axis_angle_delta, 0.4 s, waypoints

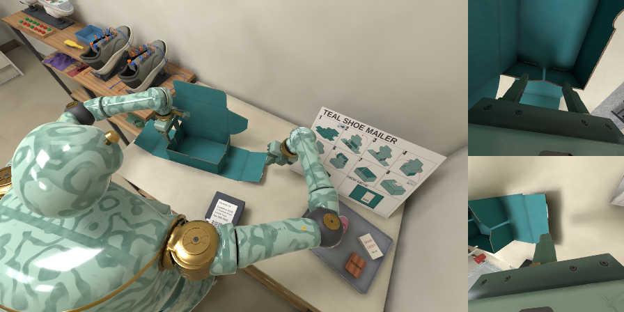R 524 -352 87, -3 41 -91, 10 -90 -41, 0. L 527 79 98, -1 0 -100, -100 3 1, 68. Base. Camera 69 -335 840, 50 14 -85, 30 -96 1

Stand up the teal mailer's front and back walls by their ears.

right position: 0.1 -1.4 -6.3; rotation: 0.09 0.06 -0.99 6.5; gripper: 0.0
left position: 0.2 0.0 -1.0; rotation: -0.42 0.79 0.45 0.2; gripper: 6.8
base: 0.0 0.0 0.0
